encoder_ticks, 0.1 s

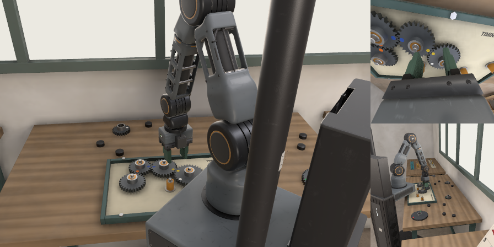R joints 23 24 139 0 18 5, 333 -117 76, -1 0 -100, -47 -88 0, 45. Torso joints 579. Base. Camera -195 576 710, 50 -70 -51, -81 -59 2
2313,2318,3625,2042,2253,2104,45,579,0,0,2048

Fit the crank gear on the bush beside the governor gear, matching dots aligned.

2312,2319,3623,2042,2253,2105,45,579,0,0,2051
